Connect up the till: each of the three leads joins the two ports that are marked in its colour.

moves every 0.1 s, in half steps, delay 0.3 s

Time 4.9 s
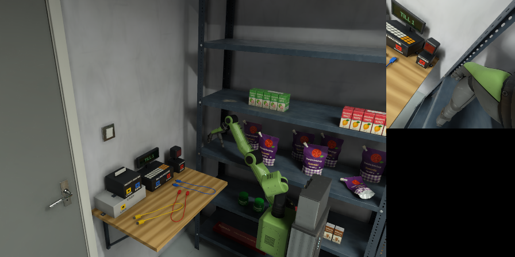C522 R543710702500600500420500560096t515488623i521606624m504606625r487607622e598710648

hold
B500500504
B500500515
B500500531
R497500497 B500500548
B500500560
R497500497 B500500569
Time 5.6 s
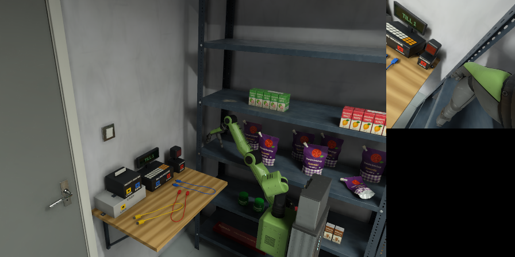C522 R540710700500600500418500558096t515488623i521606624m504606625r487607622e597710648

B500500574
R499500498 B500500577
B500500575
B500500570
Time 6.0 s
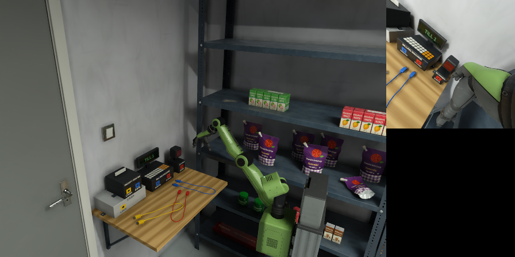C522 R515710683500600500410500543096t515488623i521606624m504606625r487607622e583710642

B500500561
B500500550
B500500535
R501500502 B500500520
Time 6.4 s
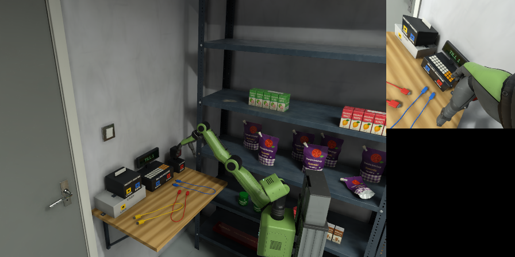C522 R493710660500600500403500525096t515488623i521606624m504606625r487607622e565710631

R501500504 B504500509
R503498505 B515500510
B532500519
R494504499 B547501530
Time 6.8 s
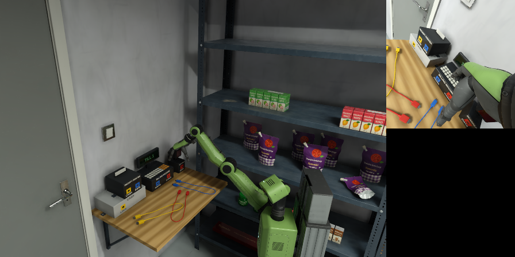C522 R482710644500600500401500514096t515488623i521606624m504606625r487607622e556710623

B556502537
R495504497 B558502539
B554502535
B545501528
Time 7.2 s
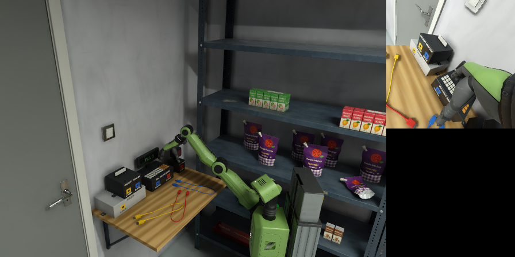C522 R463710637500600500400500508096t515488623i521606624m504606625r487607622e543710621

B530501519
R505496503 B514500509
hold
hold
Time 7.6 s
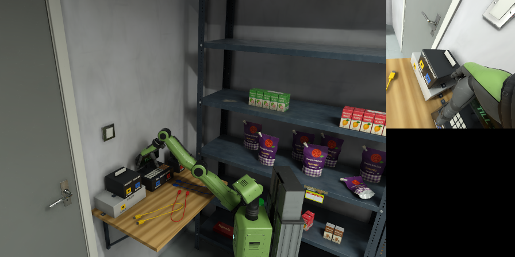C522 R434711623500600500400500499096t515488623i521606624m504606625r487607622e514710614

hold
hold
hold
hold
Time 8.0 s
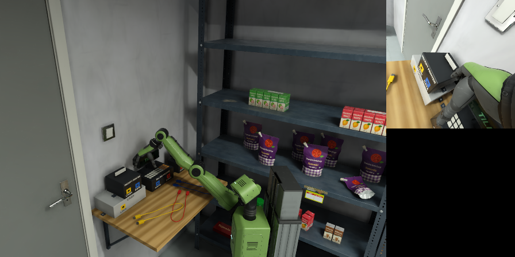C522 R433710622500600500400500498096t515488623i521606624m504606625r487607622e509710613

R500498500
R500494500
R500488500e500488500
R500480500e500480500
R500474500e500474500
R500466500e500466500
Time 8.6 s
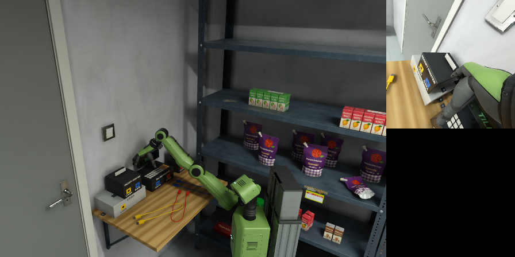C522 R433710622500600500400500498096t515488623i521606624m504606625r487607622e510709613

R500458500e500460500
R498452500e500454500
R498448500e502450500
R498442500e504448499
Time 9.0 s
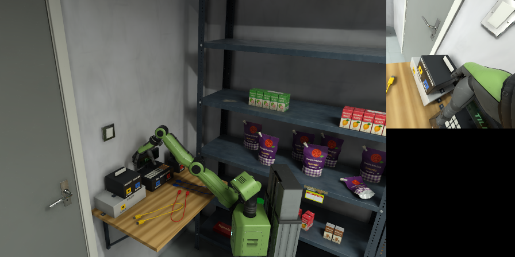C522 R433705622500600500400500498096t515488623i521606624m504606625r487607622e510704613

R500442500e504448499
R500446500e502450499
R498450500e502452500
R496452499e500452500
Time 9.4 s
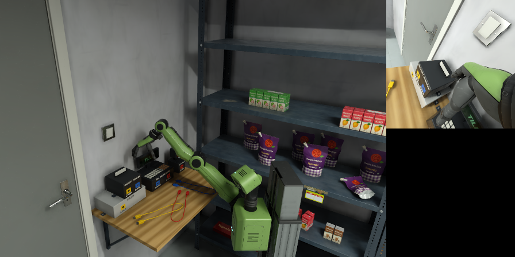C522 R433694622499600500400499498096t515488623i521606624m504606625r487607622e510694613

R498450500e500452500
R498448500e500452500
R498448501e500452500
R498450501e500452500
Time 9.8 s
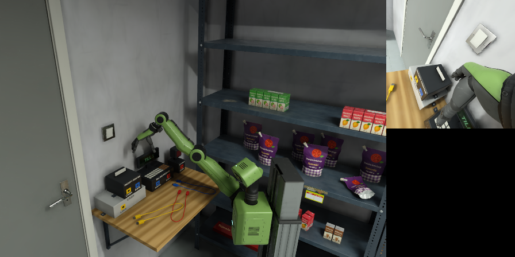C522 R433684622499600500400499498096t515488623i521606624m504606625r487607622e510684613

R498450501e500452500
R498450500e502452500
R498448500e502452500
R498448500e502452500
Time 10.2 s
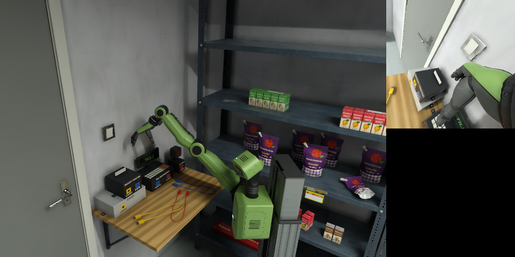C522 R433675622499600500400499498096t515488623i521606624m504606625r487607622e510674613

R498450500e500452500
R498450500e500452500
R498450500e500452500
R498448500e502452500
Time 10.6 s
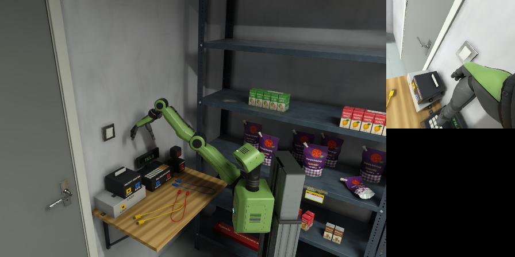C522 R433664622499600500400499498096t515488623i521606624m504606625r487607622e510664613

R498448501e502452500
R498448501e502452500
R498448501e500452500
R498450500e500452500
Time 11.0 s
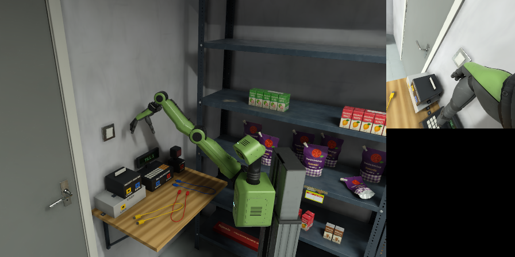C522 R433654622499600500400499498096t515488623i521606624m504606625r487607622e510654613

R498450500e500452500
R498452500e500454500
R498450500e500452500
R498448500e502452500
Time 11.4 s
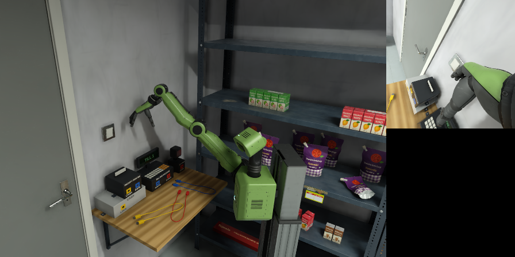C522 R433644622499600500400499498096t515488623i521606624m504606625r487607622e510644613

R498448500e502452500
R498450500e500452500
R498450501e500452500
R498448501e502452500
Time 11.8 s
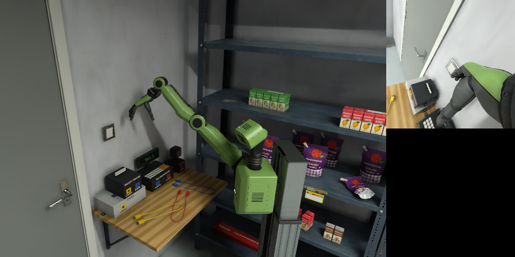C522 R433634622499600500400499498096t515488623i521606624m504606625r487607622e510634613

R498448501e502452500
R498450500e500452500
R498454500e498454500
R498460500e496456499
